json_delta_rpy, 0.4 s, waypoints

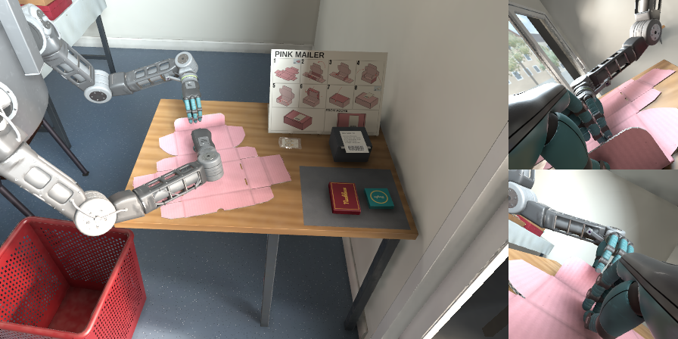R 508 49 15, -4 65 -76, -4 76 65, 0, tips 17 44 121, 24 58 125, 6 59 126, -10 40 66. L 497 141 62, 2 -49 -87, -4 87 -49, 35, tips 15 -19 125, 21 -69 125, 4 -70 125, -12 -70 122. Base. Camera 489 -960 861, 16 70 -70, 98 -20 2

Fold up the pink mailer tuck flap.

{"right": {"position": {"x": -3.4, "y": 1.2, "z": -16.4}, "rotation": {"roll": -0.9, "pitch": 0.0, "yaw": -0.1}, "grip": 0.43, "thumb": {"thumb_x": -8.3, "thumb_y": -41.9, "thumb_z": 4.0}, "index": {"index_x": 0.1, "index_y": -0.1, "index_z": 0.1}, "middle": {"middle_x": 0.0, "middle_y": -0.1, "middle_z": 0.1}, "ring": {"ring_x": 0.8, "ring_y": 0.0, "ring_z": 0.6}}, "left": {"position": {"x": -2.9, "y": 27.1, "z": -11.6}, "rotation": {"roll": 16.9, "pitch": 0.9, "yaw": 0.1}, "grip": 0.32, "thumb": {"thumb_x": 0.0, "thumb_y": -4.3, "thumb_z": 0.0}, "index": {"index_x": 0.0, "index_y": -0.2, "index_z": -0.2}, "middle": {"middle_x": 0.0, "middle_y": -0.1, "middle_z": 0.0}}}
